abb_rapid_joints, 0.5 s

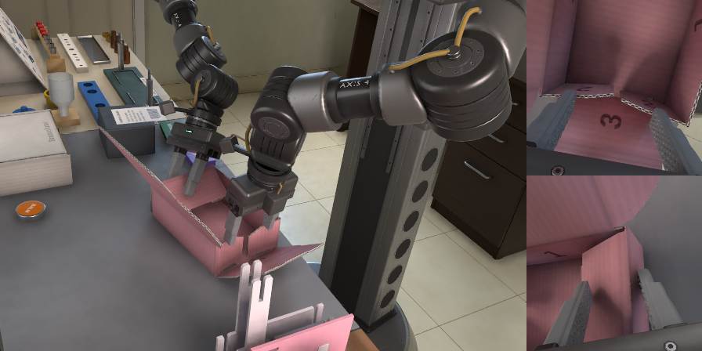R joints 35 30 -94 98 4 -52 90, 450 -91 60, 55 27 -79, 14 -96 -23, 46. L joints 58 22 -97 89 -58 -25 57, 436 106 77, 2 -18 -98, -100 2 -2, 75. Torso joints 898. Base. Camera 962 666 668, -59 -61 -53, -76 65 10
T_ROB_R: MoveAbsJ [35.3,29.9,-94.2,97.9,4.4,-52.2,90.3], vmax, fine, tool0;
T_ROB_R: g_MoveTo 46.5;
T_ROB_L: MoveAbsJ [57.7,22.0,-97.2,88.8,-58.0,-25.0,57.1], vmax, fine, tool0;
T_ROB_L: g_MoveTo 75.0;
Set_torso [898.1];
Set_base [0.0,0.0,0.0];

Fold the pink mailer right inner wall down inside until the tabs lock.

T_ROB_R: MoveAbsJ [34.3,19.1,-96.3,88.7,7.9,-73.3,89.1], vmax, fine, tool0;
T_ROB_R: g_MoveTo 33.2;
T_ROB_L: MoveAbsJ [57.0,21.8,-97.7,88.0,-57.3,-25.5,56.3], vmax, fine, tool0;
T_ROB_L: g_MoveTo 75.8;
Set_base [-0.1,0.0,0.0];
